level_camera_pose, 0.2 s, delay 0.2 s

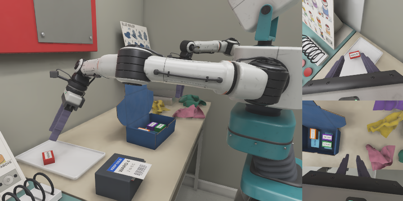R 160 255 1054, -10 99 5, 47 0 88, 30. L -344 313 659, -43 88 -21, -44 0 90, 68. Base. Camera 429, 1 27 96, 100 -3 0
R540564513490599505547500588030 L414578415457588479456500590068 B500500500

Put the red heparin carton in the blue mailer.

R540564513490599504547501588030 L406583414459588475447500585068
